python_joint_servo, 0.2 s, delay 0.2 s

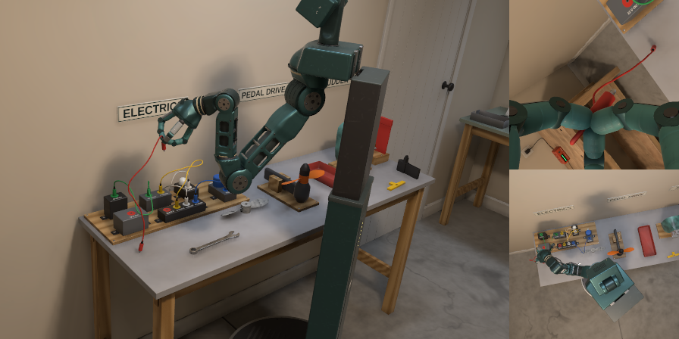R joints -43 33 144 -36 -107 -148, 450 245 1165, 50 38 -78, -86 29 -41, 1, tips 0 -11 137, 5 3 135, -9 5 137. Torso joints 688. Base. Camera -291 1584 1773, 28 -87 -41, -93 -35 9
arm.servo_j([-0.744, 0.578, 2.517, -0.627, -1.873, -2.587])
arm.gripper.move(0.001)
arm.move_thumb(0.000, -0.011, 0.137)
arm.move_index(0.005, 0.003, 0.135)
arm.move_middle(-0.009, 0.005, 0.137)
torso.move(0.688)
base.move(0.000, 0.000, 0.000)

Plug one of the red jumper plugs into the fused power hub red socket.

arm.servo_j([-0.611, 0.377, 2.492, -0.581, -1.770, -2.478])
arm.gripper.move(0.000)
arm.move_thumb(0.000, -0.006, 0.133)
arm.move_index(0.003, 0.002, 0.133)
arm.move_middle(-0.004, 0.002, 0.133)
